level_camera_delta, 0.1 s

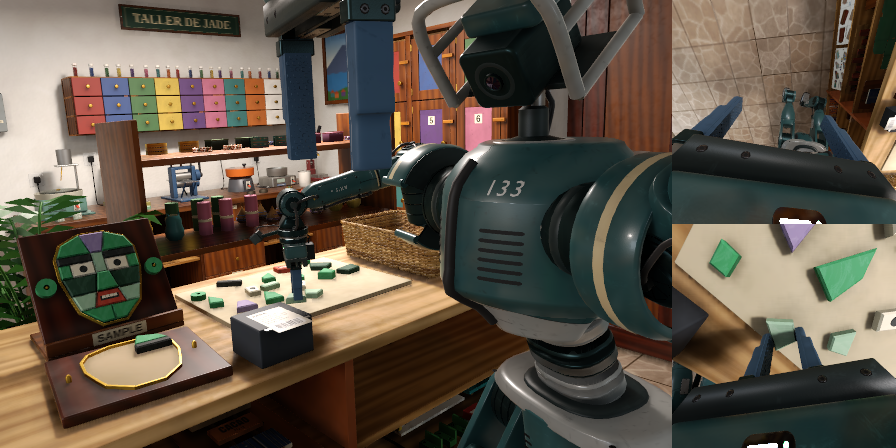R -109 383 1181, 0 100 0, -17 0 99, 32. L -4 15 341, 0 100 0, -36 0 93, 110. Base. Camera 438, -1 19 98, 100 5 0

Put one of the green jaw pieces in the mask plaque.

R495471494500517500468 B500500500
